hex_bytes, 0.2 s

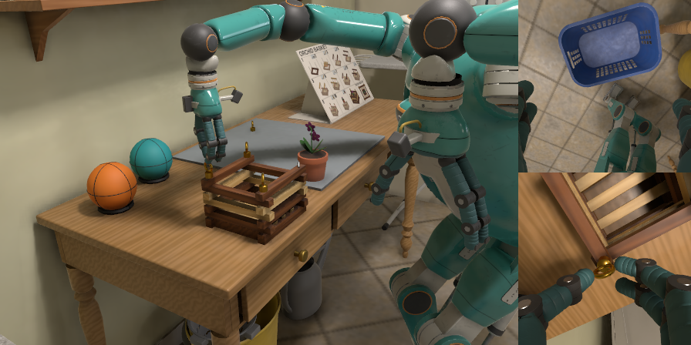R -124 341 931, -1 100 2, 49 2 -87, 19, tips 0 -19 145, 12 17 146, -12 18 146. L 203 295 538, 0 100 0, -62 -1 79, 126, tips 0 75 145, 12 -74 147, -12 -74 147. Base. Camera 514, -2 39 92, 100 5 0

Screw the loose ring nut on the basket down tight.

7F37D87FF7FB7FD23CD82800800800800800800800800800800800800800800800000800800800800800800800800800800800800
